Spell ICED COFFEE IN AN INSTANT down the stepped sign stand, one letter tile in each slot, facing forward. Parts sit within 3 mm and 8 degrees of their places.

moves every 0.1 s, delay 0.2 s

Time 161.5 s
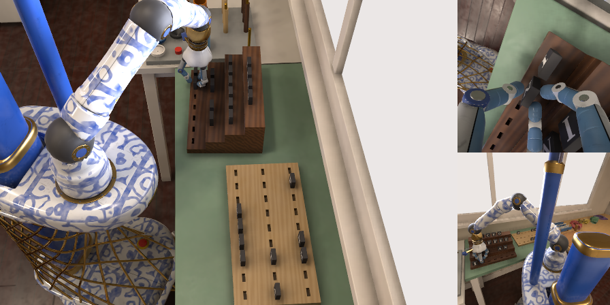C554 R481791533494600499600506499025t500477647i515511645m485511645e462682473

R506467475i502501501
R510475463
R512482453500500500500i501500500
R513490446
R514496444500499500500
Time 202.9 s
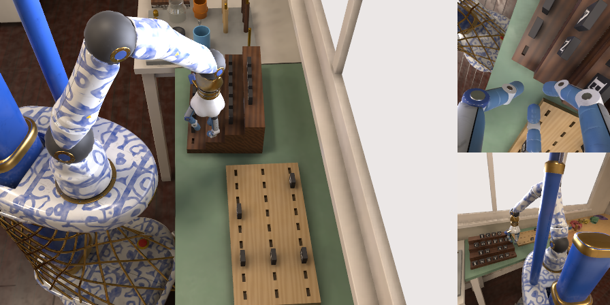C554 R492773466493600501600507501030t500477647i519511647m481511646e450656428

R527503447499499499500
R527503447499499498500
R527502448
R526502448499500498500e509509476
R526503448499499498500
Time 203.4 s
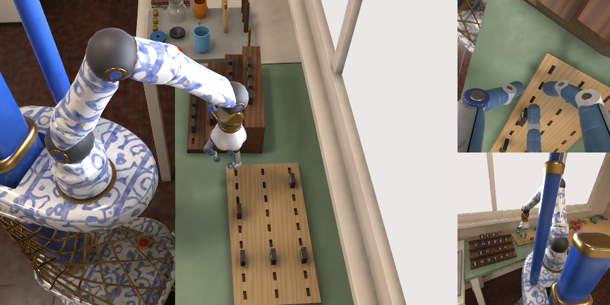C554 R506774438495600501600505502030t500477647i519511647m481511646e452658417

R526503448
R526502449
R527502448499499498500
R527503448
R526503449
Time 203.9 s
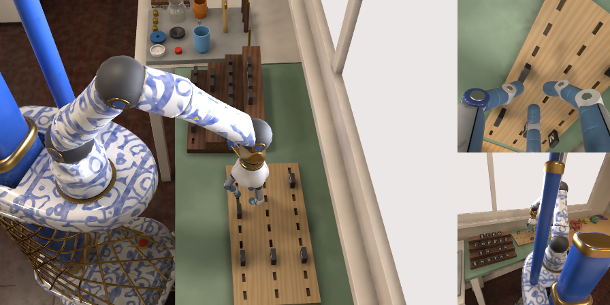C554 R519775412497600501600503503030t500477647i519511647m481511646e458663405

R526506450500500498500
R524509454
R518516464
R512521477499500499500
R506519489
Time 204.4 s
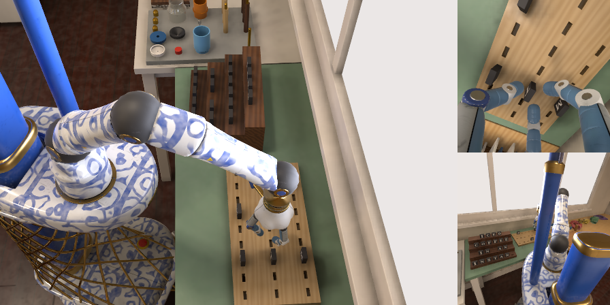C554 R533778385499600501600501504030t500477647i519511647m481511646e465674393

R502513497
R500507501
hold
hold
hold
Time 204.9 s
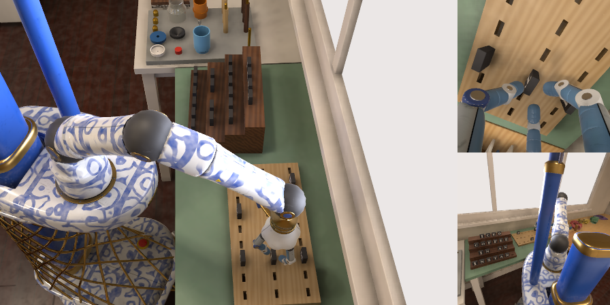C554 R536786379500600500600500504030t500477647i519511647m480511646e469680389

R500505500
R500510500
R500514500500499500500
R500515500t500504500i498499500m502499500
R500513500t500506500i496497500m504498500
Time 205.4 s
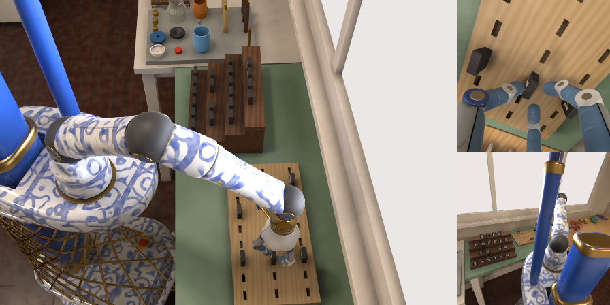C554 R536789379500600500600500505030t500477647i519511647m480511646e469681389

R500509500
R500504500t500506500i496497500m504498500
Rt500506500i496498500m504497500
Rt500501500i495498500m504497500
Rt500500499i500500499m504497500
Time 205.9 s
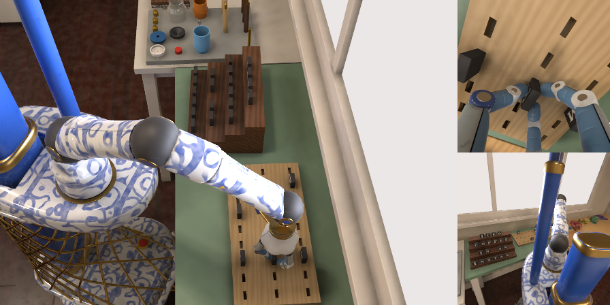C554 R536794379500600500600500505020t500483647i515509647m484509647e471684388

Rm505497500
Rt500503499i499499500m501499500
R500499500t500508497i493495497m505496496
R500493500t500512495i487492494m510493493
R499485501t500514493i485490491m514490490
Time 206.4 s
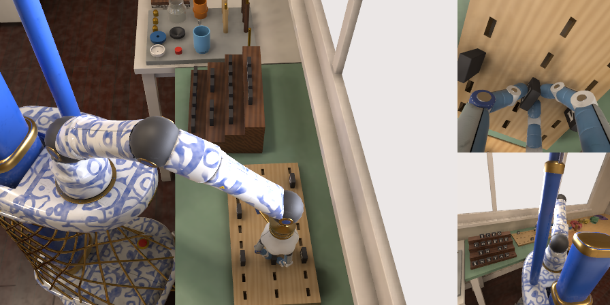C554 R536793379500600500600500505016t500483647i514509647m488508647e471684388

R497474506t500514493i489491493m511491493
R493468513t500515493i494492496m506491495
R485471526500501501500t500513494i495491496
R478479538m505490496
R474488547e484476519
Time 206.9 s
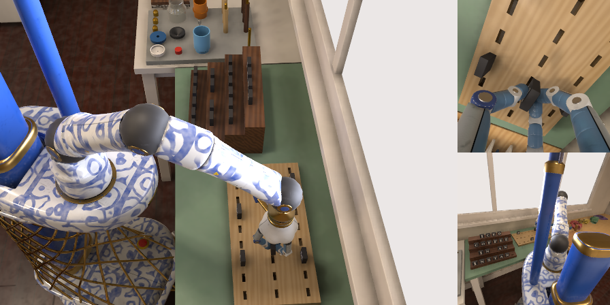C554 R534782383500600500600500505007t500484647i506507644m493507644e467678391

R472495550500501502500i496490496m504490496
R471498550
R470498552501501502500
R470498552501501502500t500515493i497490496m503489496
R470498552501501503500
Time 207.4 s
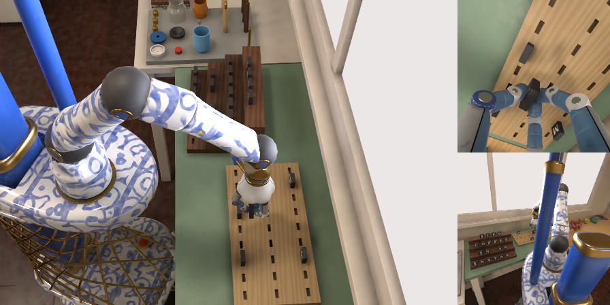C554 R520778407499600499600501504007t500483647i506506644m493506644e459665402

R471498552
R471498551501501502500
R470498552500501502500
R471498552500501503500i498490496m502489496
R471498552
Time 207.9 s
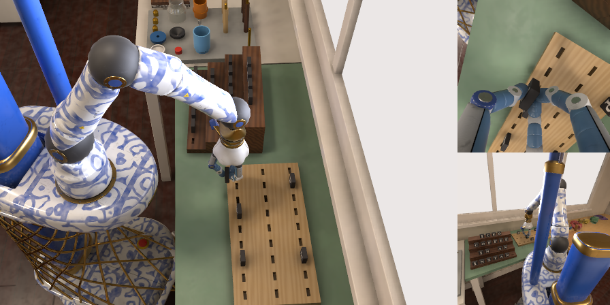C554 R505777434496600500600504502007t500483647i506506644m493506644e453658415

R471498551501501502500t500516492i499489496
R470498551
R470499551501500502500
R473504547
R476511541
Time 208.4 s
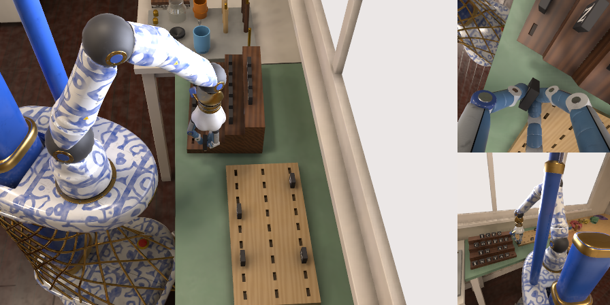C554 R490776461494600499600506500007t500483647i507506644m493506644e449656426

R484520527500501501500
R492526514i500489497m501490497
R498522504
R499514501
R499507499
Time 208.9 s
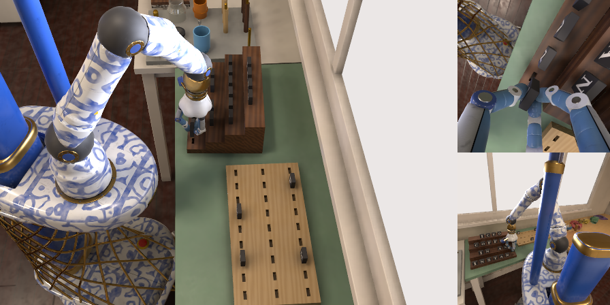C554 R481785476492600499600508500007t500483647i507506644m493506644e454659436

hold
hold
hold
R500501500501499500500e503501496
R501503499502499499500e504502495
R501505499
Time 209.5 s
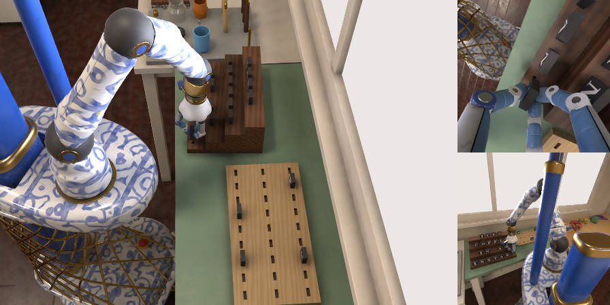C554 R481788476492600500600508500007t500483647i507506644m493506644e457661437

R500505500t499517491
R500505500
R500506499
R500506500
R500506500
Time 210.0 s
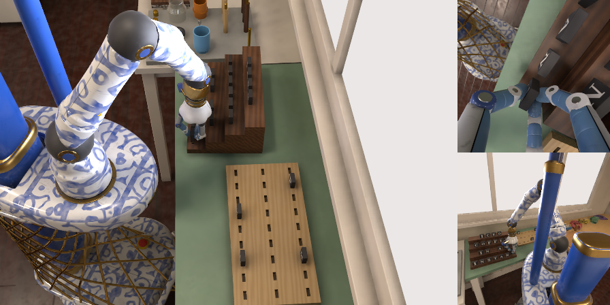C554 R481790476493600501600507501007t500483647i507506644m493506644e459662436

R500505500
R500504499
hold
R500500500
Rt500514493i491493494m509493493
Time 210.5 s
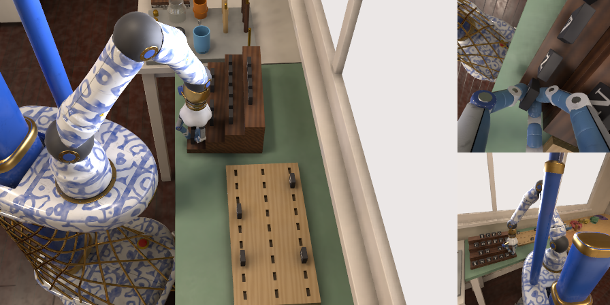C554 R481793476493600502600507501007t500483647i507506644m493506644e461663437

hold
R500500500t500512494i494495495m506495495
R500501500t500503498i503499500m497499500
Rt500495499i512504502m488504502
Rt500494500i514505503m486505503
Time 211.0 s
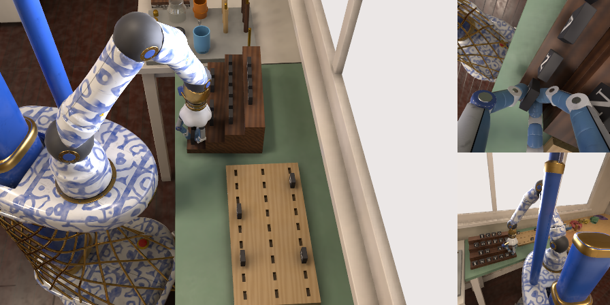C554 R481793476493600502600507501007t500483647i506506644m494506644e461663438

Rt500494500i514505503m486505503
Ri507503501m493503501
R500495500t500499500i502501501m498501501
R500488500t500499500i501501500m500501500
R499476500t500494500i505503500m495503500
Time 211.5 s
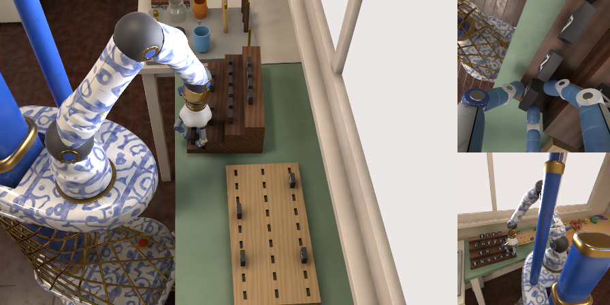C554 R481793476493600502600507501032t500476647i521512647m479512647e461664438

R499464500t500493500
R496456500i505503500m495503500
R493453500
R491458501501500501500
R491465501
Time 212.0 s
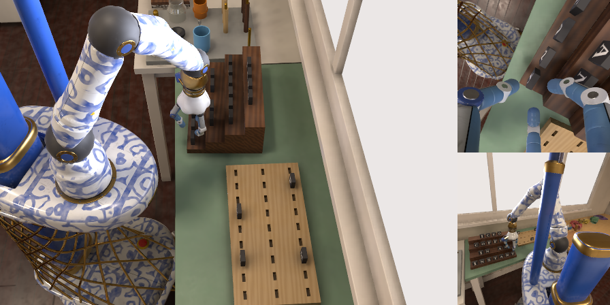C554 R480777476494600501600506501044t500470647i526515647m474515647e451657433

R492476500
R494484500
R497492500
hold
hold
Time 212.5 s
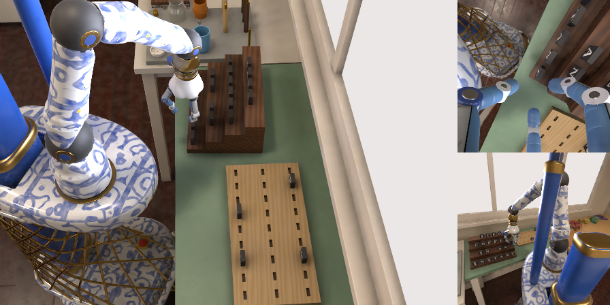C554 R476763476493600502600507501045t500469647i527515647m474515647e435650431

hold
hold
hold
hold
hold
